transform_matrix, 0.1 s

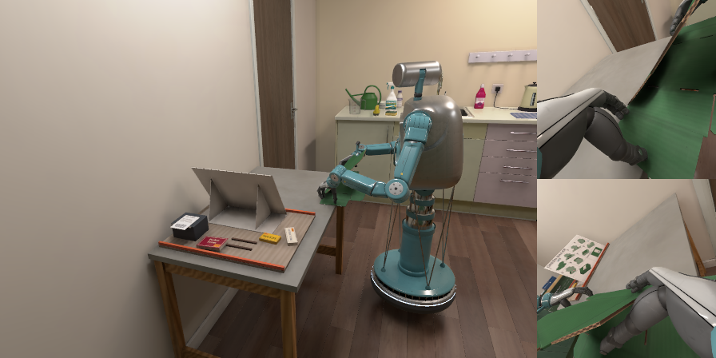R 428 -105 75, -23 96 -17, 93 17 -34, 96, tips 15 -10 124, 21 103 125, 4 104 125. L 463 232 20, -8 -19 -98, -85 53 -3, 69, tips 15 -5 124, 21 -89 125, 4 -89 125. Base. Camera 131 1803 771, 37 -85 -37, -93 -37 -6
right matrix: 0.295 0.927 -0.233 0.428 0.236 0.166 0.957 -0.105 0.926 -0.337 -0.169 0.075; gripper: 0.096; thumb: 0.015 -0.010 0.124; index: 0.021 0.103 0.125; middle: 0.004 0.104 0.125
left matrix: -0.520 -0.850 -0.079 0.463 -0.830 0.525 -0.185 0.232 0.199 -0.031 -0.980 0.020; gripper: 0.069; thumb: 0.015 -0.005 0.124; index: 0.021 -0.089 0.125; middle: 0.004 -0.089 0.125
base: 0.000 0.000 0.000

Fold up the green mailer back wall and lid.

right matrix: 0.216 0.929 -0.301 0.458 0.242 0.248 0.938 -0.107 0.946 -0.275 -0.171 0.077; gripper: 0.076; thumb: 0.015 0.003 0.124; index: 0.021 0.092 0.125; middle: 0.004 0.092 0.125
left matrix: -0.520 -0.850 -0.080 0.463 -0.830 0.525 -0.185 0.232 0.199 -0.030 -0.979 0.019; gripper: 0.089; thumb: 0.015 0.006 0.124; index: 0.021 -0.099 0.125; middle: 0.004 -0.100 0.125
